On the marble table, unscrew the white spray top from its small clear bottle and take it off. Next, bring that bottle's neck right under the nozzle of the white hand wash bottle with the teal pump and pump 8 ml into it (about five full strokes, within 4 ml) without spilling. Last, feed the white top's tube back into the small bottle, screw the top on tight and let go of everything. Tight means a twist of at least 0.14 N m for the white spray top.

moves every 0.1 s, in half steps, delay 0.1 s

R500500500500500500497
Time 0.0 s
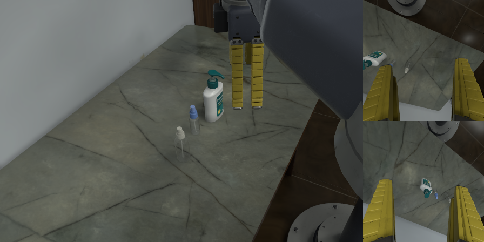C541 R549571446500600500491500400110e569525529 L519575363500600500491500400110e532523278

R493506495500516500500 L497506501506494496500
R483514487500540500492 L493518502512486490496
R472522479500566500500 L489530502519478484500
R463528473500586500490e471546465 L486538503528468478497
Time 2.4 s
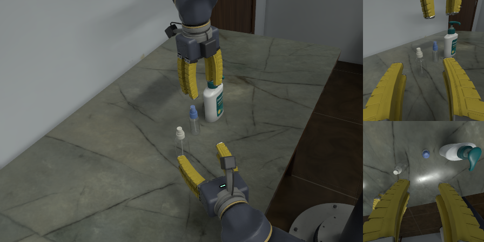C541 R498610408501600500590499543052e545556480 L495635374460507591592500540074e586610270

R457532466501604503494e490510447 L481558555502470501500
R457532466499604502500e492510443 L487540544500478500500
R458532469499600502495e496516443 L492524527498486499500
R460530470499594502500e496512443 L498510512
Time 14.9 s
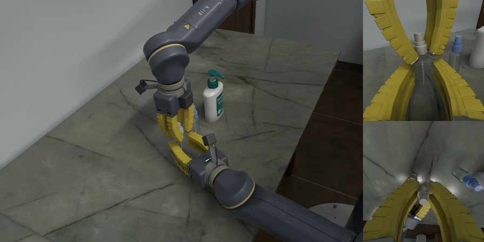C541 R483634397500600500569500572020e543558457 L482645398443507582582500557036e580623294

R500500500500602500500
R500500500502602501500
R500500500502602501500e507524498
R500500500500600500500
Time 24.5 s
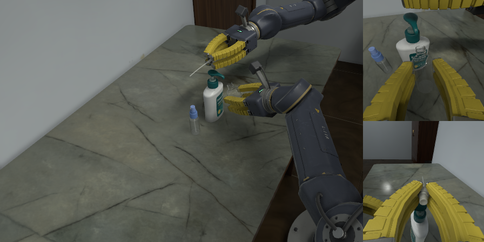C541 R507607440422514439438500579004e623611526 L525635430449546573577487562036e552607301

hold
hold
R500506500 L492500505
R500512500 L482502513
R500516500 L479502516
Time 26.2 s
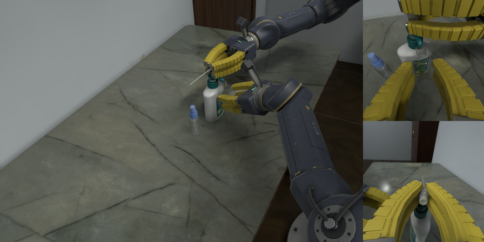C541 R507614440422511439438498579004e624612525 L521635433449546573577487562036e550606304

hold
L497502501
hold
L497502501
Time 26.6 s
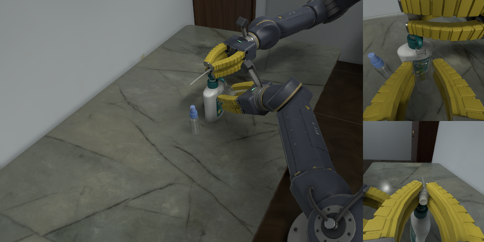C541 R507614440422511439438498579004e624612525 L521635433449546573577487562036e550606304

hold
hold
hold
hold
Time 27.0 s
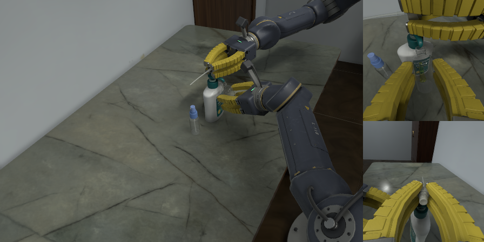C541 R507614440422511439438498579004e624612525 L520635434449546573577487562036e550606304

hold
hold
hold
hold
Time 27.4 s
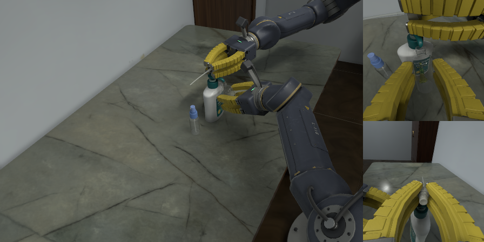C541 R507614440422511439438498579004e624612525 L520635434449546573577487562036e550606304

hold
hold
R502522501
R500508500
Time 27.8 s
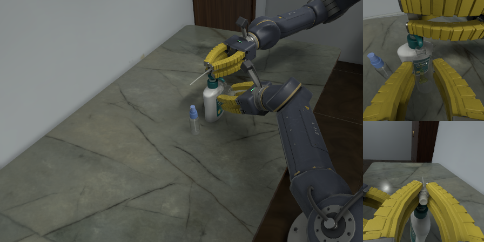C541 R507614440422511439438498579004e624612525 L520635434449546573577487562036e550606304

R500492500
R500478500
R500484500
hold
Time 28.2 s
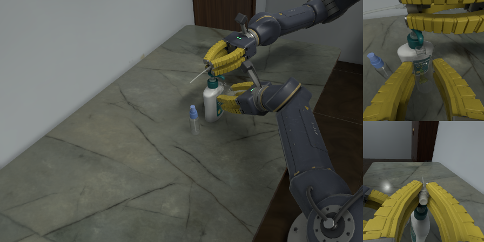C541 R507611440422514439439500579004e624612525 L520636434449546573577487562036e550606304

R500506500
R500516500
R500528500e502500501
R500538500e504502500
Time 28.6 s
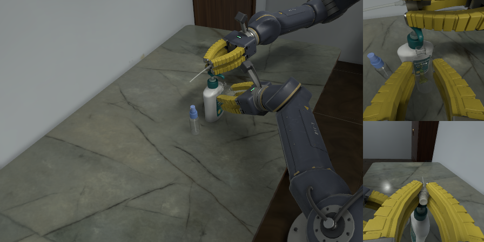C541 R507611440422513439438499579004e624612525 L520636434449546573577487562036e550606304

R502540501e505504498
R502540501e505504498
Re503504497
hold
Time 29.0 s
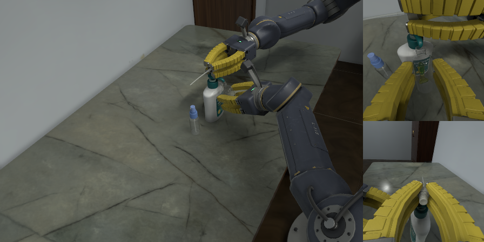C541 R507614440422511439438498579004e624612525 L520635434449546573577487562036e550606304

R500524500
R500508500
R500492500e495496502
R500478500e494494504
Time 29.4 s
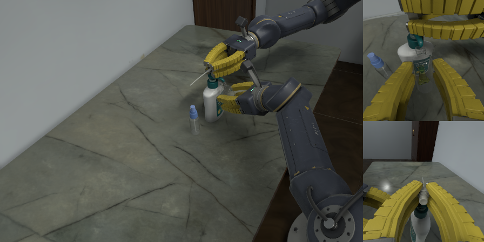C541 R507613440422513439439499579004e624612525 L520636434449546573577487562036e550606304

R500484500e495496502
Re497498501
R500506500
R500516500
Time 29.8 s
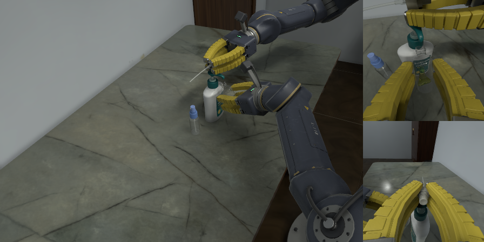C541 R507611440422514439438500579004e623611526 L520636434449546573577487562036e550606304

R500526500
R500538500
R502542501
R502540501
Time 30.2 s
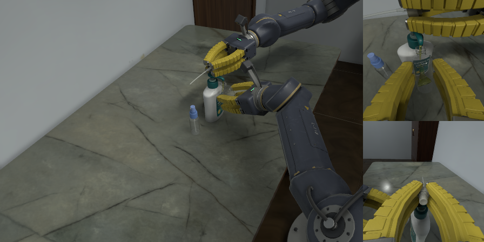C541 R507614440422512439438499579004e624612525 L520636434449546573577487562036e550606304

R500538500
R500536500
R500524500
R500508500
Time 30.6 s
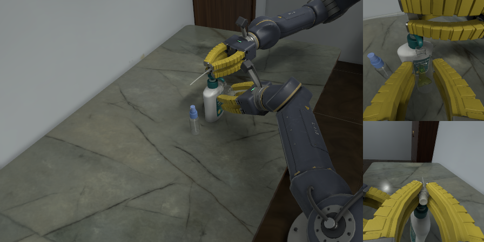C541 R507614440422512439438499579004e624612525 L520635434449546573577487562036e550606304

R500492500
R500478500
R500484500
hold
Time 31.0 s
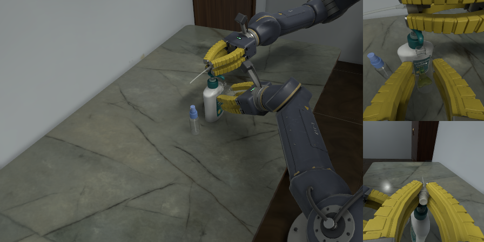C541 R507611440422514439439500579004e624612525 L520636434449546573577487562036e550606304

R500506500
R500516500
R500526500e503502499
R500538500e504502500
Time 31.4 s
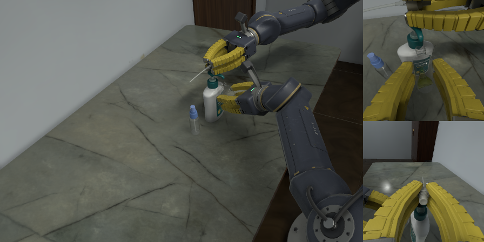C541 R507612440422513439438499579004e624612525 L520636434449546573577487562036e550606304

R502540501e505504498
R503540499e505504498
Re503504497
R500536500
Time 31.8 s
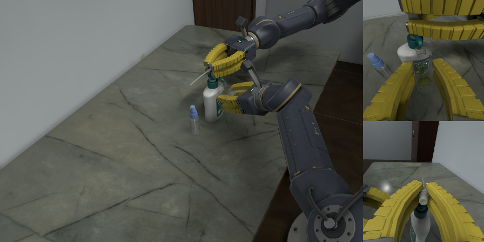C541 R507614440422511439438499579004e624612525 L520635434449546573577487562036e550606304

R500522500
R500508500
R500492500
R500478500
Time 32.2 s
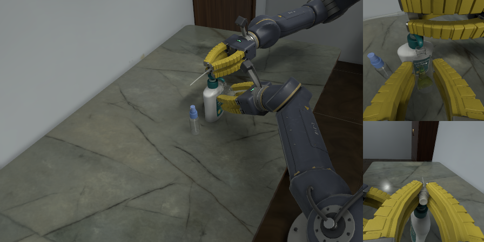C541 R507613440422513439438499579004e624612525 L520636434449546573577487562036e550606304

R500484500
hold
R500506500
R500516500
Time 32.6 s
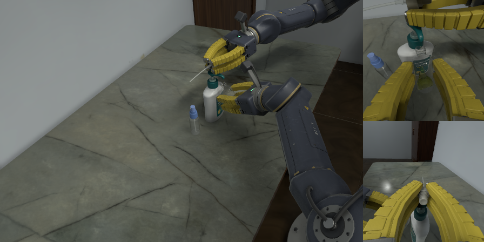C541 R507611440422514439439500579004e624612525 L520636434449546573577487562036e550606304

R501526498
R501538498
R500540500
R500538500
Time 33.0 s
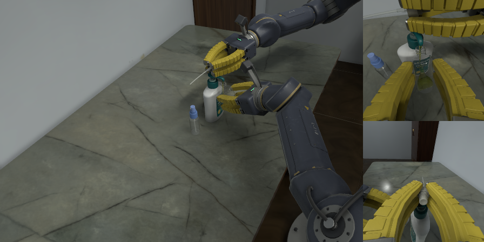C541 R507614440422512439438499579004e624612525 L520636434449546573577487562036e550606304

R501538498
R503538499
hold
hold
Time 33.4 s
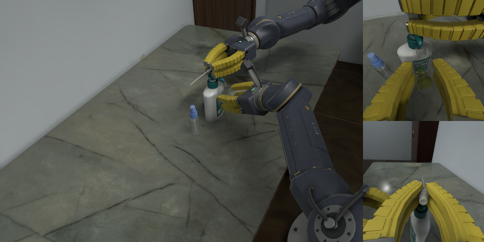C541 R507614440422511439438499579004e625612525 L520635434449546573577487562036e550606304

hold
hold
hold
hold
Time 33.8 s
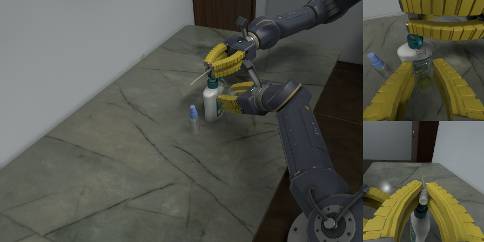C541 R507614440422511439438499579004e625612525 L520635434449546573577487562036e550606304

hold
hold
R500526500e500500500
R500512500e497498501
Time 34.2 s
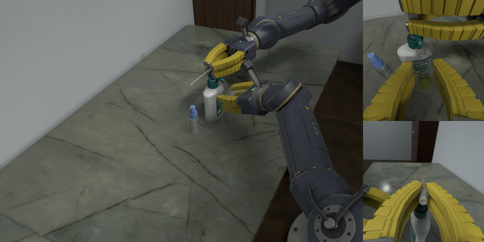C541 R507614440422512439438499579004e624612525 L520635434449546573577487562036e550606304

R500492500e497498501
R502474501e497496503
R512460509e503490514
R520452514503498499500e504478527 L503500497
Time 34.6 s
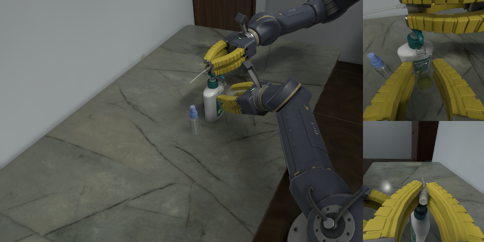C541 R508610440422514439439500579004e624611527 L520636434449546573577487562036e550606304

R518448503513488499500e475442548 L523500485
R505454487527478497500 L537502469
R489474468538468495500e404402545 L532504450502500505500
R475494454545460494500e387414515 L509508437507500509500
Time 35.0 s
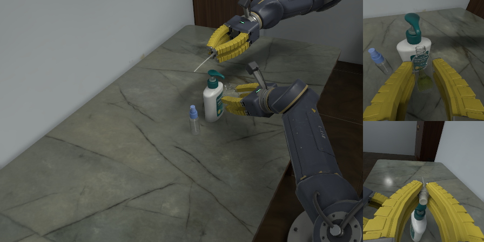C541 R510600440429524434431490571004e613596536 L525636429449545573577488562036e555607298

R468502449547458494500e380416495 L464514437510502512500
R470502450547460494500 L426518446513504516500
R470502450549460495500 L406518449514504518500
R469502447550460493500 L405516446514502520500
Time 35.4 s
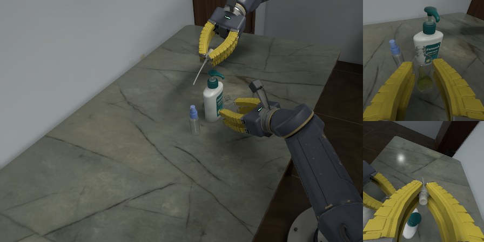C541 R504601429451550429413473541004e588578533 L516639416446534577579491560036e561605286

R466502449550460493500 L403518446514502520500
R468502449550460493500 L404518448516502521500
R468502449551460496500 L410518450514502518500
R468500449551460496500 L422518453511500515500
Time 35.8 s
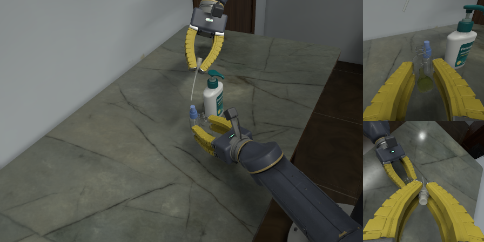C541 R497601418475577441405470501004e563557517 L495642405444517581582497557036e573615287

R467502451549460495500 L437514463508498512500
R467502451549460495500 L456510475507498509500
R467502451549460495500 L477504487
R465502450551460496500
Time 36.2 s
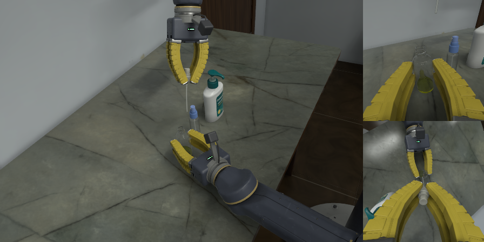C541 R489602407492594468409480463004e545538490 L482645398443507582582500557036e582624296

R470508454546464496500
R475516460539468498500
R483530476523480500500
R494538489510492502500
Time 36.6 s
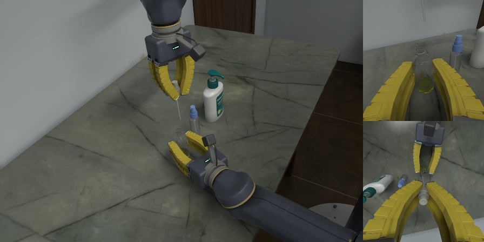C541 R483604398500600498422499437004e539529461 L482645398443507582582500557036e581624296

R498528499502498501500
hold
L500500500
R500502500
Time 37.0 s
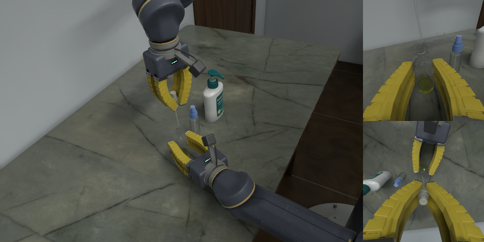C541 R483609397500600500423500436004e539531460 L482645398443507582582500557036e581624296

R500502500
hold
hold
L502498501
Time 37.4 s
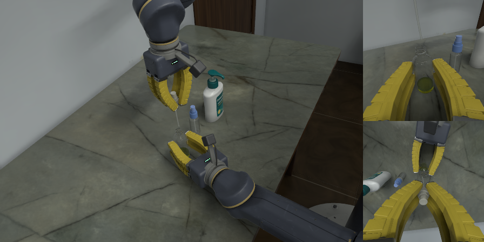C541 R483609397500600500423500436004e539532460 L482645398443507582582500557036e581624296

hold
hold
hold
hold
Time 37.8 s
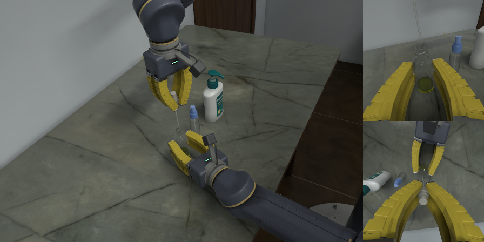C541 R483609397500600500423500436004e539532460 L482645398443507582582500557036e581624296

hold
hold
hold
hold
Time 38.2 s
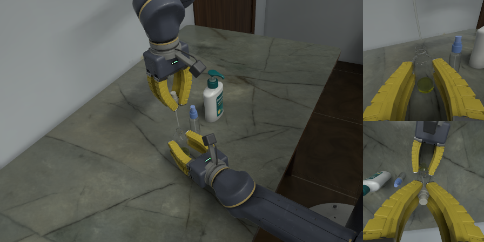C541 R483609397500600500423500436004e539532460 L482645398443507582582500557036e581624296

R501504496
R500510494
R500518494
R501524498
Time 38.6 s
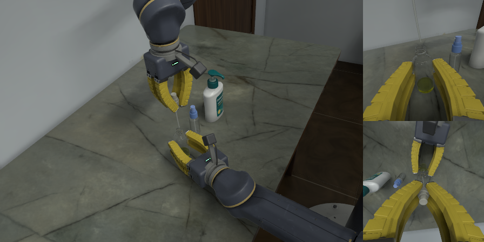C541 R483610396500600500423500436004e539533459 L482645398443507582582500557036e581624296

R500534500
R499542502
R499550502
R500554504
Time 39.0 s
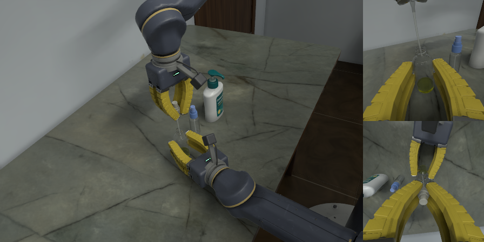C541 R483618396500600500423500436004e540539458 L482645398443507582582500557036e581624296

R500550504
R500546504
R499538502
R500532500
